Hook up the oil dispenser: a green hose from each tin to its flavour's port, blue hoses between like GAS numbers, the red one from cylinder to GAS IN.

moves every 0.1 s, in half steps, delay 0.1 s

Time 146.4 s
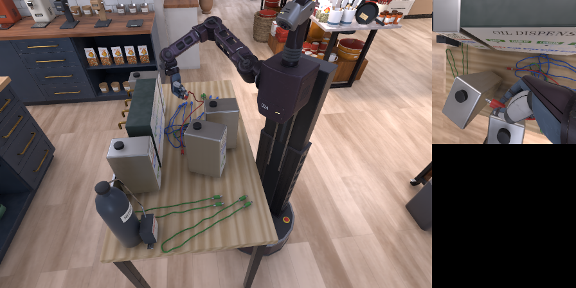C545 R463659485575535444457590500004t516527605i514549605m506538553r491536547l482535543e497604544

R501510494500520498500t502532484i506472484
R498514492502526498500
R496520491501536496500
R495524487499544496500
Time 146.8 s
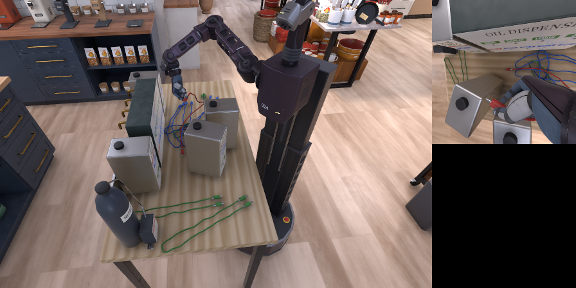C545 R463661484566534433459591507004t516527605i513549605m506538553r491536547l482535543e499602545

R495530485499554496500
R495534483499560494500t501531485
R492536479497566494500
R491536475497568494500
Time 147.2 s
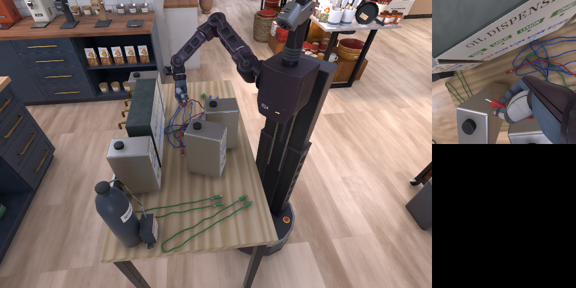C545 R460668480537531412468593520004t515527605i513549605m506538553r491536547l482535543e502600546

R491536475497566494500
R491538475497564494500
R486542472495558495500
R481546467495552495500
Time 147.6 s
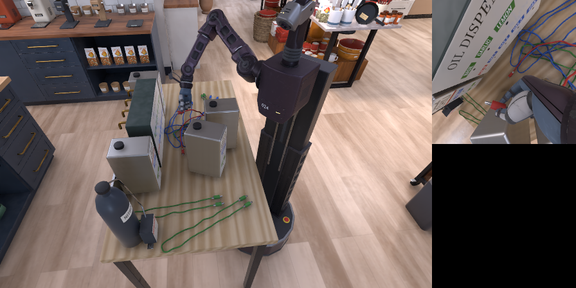C545 R457675475495528404484595528003t511528604i513549605m506538553r491536547l482535543e501596545

R476552462493544495500
R474562458493536495500
R471570457491526494500
R472578459491520494500
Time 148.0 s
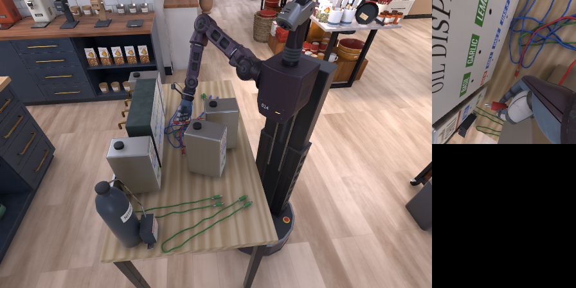C545 R451687468469524408495596526003t509528604i513549605m506538553r491536547l482535543e488598536

R472586461491512496500t508531486i506471484
R475592464493506497500
R478592470493502497500
R481590475495502497500t510531485
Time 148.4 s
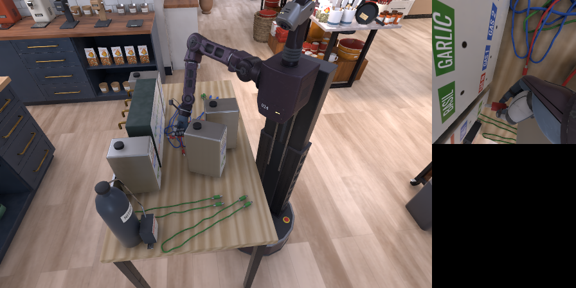C545 R445704461463519409500598520003t509528604i514549605m506538553r491536547l482535543e478617532

R482578483498500498500
R486568489
R487554494500500500500
R489542496
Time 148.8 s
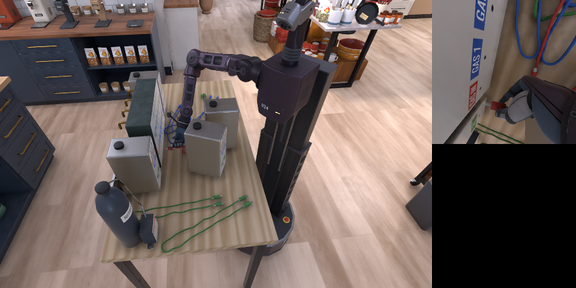C545 R441720457464517408501598518003t511527605i514549605m506538553r491536547l482535543e477635528

R489528498
R489516498
R489506498
R493502497
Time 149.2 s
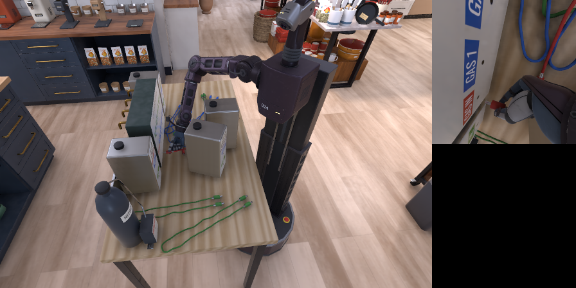C545 R439726457464517408501598518004t513527605i514549605m506538553r491536547l482535543e478642527

hold
hold
R502498498t504532484
hold
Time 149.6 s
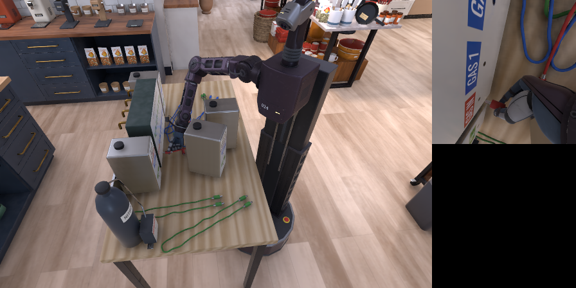C545 R438726457463517409501598518004t514527605i514549605m506538553r491536547l482535543e478643527

hold
hold
hold
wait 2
R497498494500504498500
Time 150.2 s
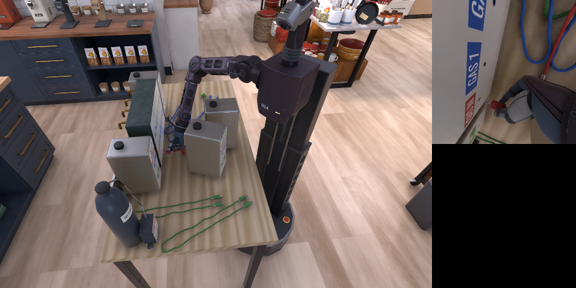C545 R438726458463517409501598518003t513527605i513549605m506538553r491536547l482535543e478643528

R493498493
R491496494501506496500
R493498493
R495496495502504498500
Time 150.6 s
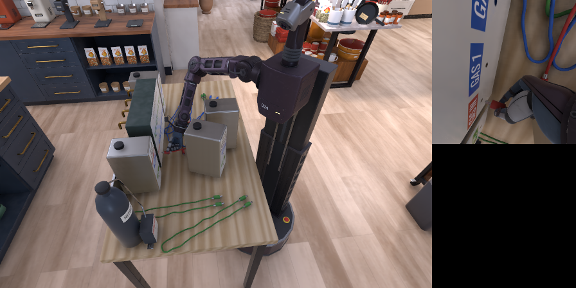C545 R436726457461518409504598518003t513527605i513549605m506538553r491536547l482535543e477643526

hold
hold
hold
hold
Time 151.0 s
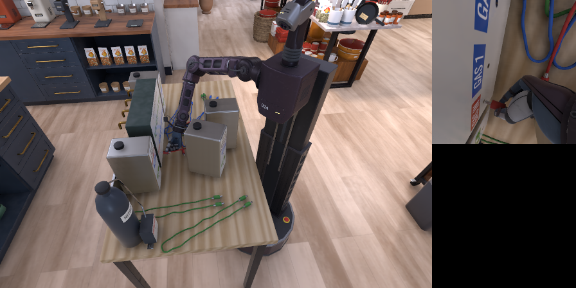C545 R435725457460519410505598518003t513527605i513549605m506538553r491536547l482535543e476642525

hold
hold
R503498493
hold
hold
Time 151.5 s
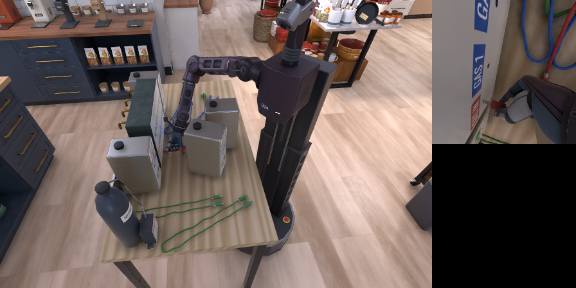C545 R436725457460519410505598518003t513528605i513549605m506538553r491536547l482535543e476642525

hold
hold
hold
hold
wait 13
